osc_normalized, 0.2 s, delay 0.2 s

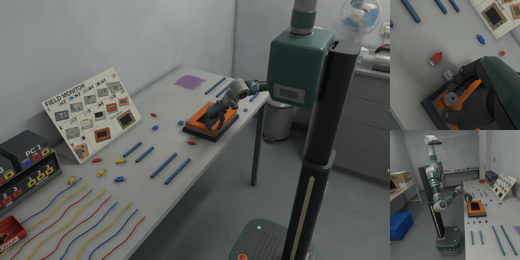R 381 -44 869, 0 -1 -100, 91 42 0, 25, tips 15 27 125, 24 67 126, 6 67 126, -10 41 62, -22 39 57. Base. Camera -195 1072 1715, 43 -70 -57, -86 -51 -2

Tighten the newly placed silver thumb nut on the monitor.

[0.007, -0.002, -0.003, -0.004, -0.005, 0.592, 0.46, 0.000, 0.000, 0.000, 0.000, 0.000, 0.000, 0.000, 0.000, 0.000, 0.000, 0.000, 0.000, 0.000, 0.000, 0.000, 0.000, 0.000, 0.000]
